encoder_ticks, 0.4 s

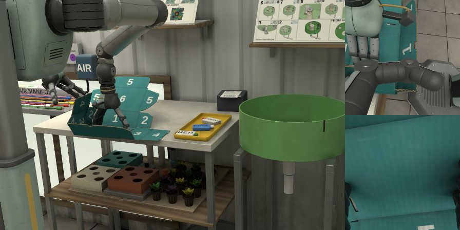R joints 87 10 -119 96 -61 -6 85, 448 -20 837, 1 1 -100, -1 100 1, 126, tips 0 -75 145, 23 74 146, 0 74 147, -23 74 147. L joints 61 71 -86 134 -37 3 146, 361 92 978, 5 -74 -67, -100 -7 0, 126, tips 0 97 132, 23 22 99, 0 -82 143, -23 -68 150. Torso joints 801. Base. Camera -975 -1035 1371, 85 44 -28, 44 -89 -6
3043,2160,697,3144,1357,1981,3017,126,0,-75,145,23,74,146,0,74,147,-23,74,147,2740,2858,1074,3568,1628,2078,3710,126,0,97,132,23,22,99,0,-82,143,-23,-68,150,801,0,0,2048

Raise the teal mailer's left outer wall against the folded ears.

3034,2152,691,3131,1357,1983,3014,116,0,-67,148,23,70,149,0,70,148,-23,71,147,2754,2787,1034,3548,1636,2020,3729,126,0,97,132,23,22,99,0,-80,144,-23,-68,150,799,0,0,2048
